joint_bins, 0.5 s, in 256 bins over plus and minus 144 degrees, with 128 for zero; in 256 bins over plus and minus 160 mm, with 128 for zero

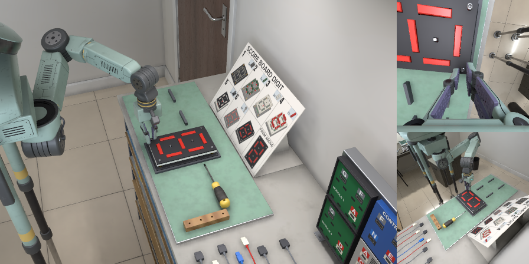R joints -77 109 78 131 68 87 29, 568 44 66, 0 0 -100, -100 -9 0, 15. Torso joints 618. Base. Camera 333 -1082 1115, 26 69 -67, 94 -34 0

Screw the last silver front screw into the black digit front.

128 128 128 129 128 128 70 31 128 128 128 128
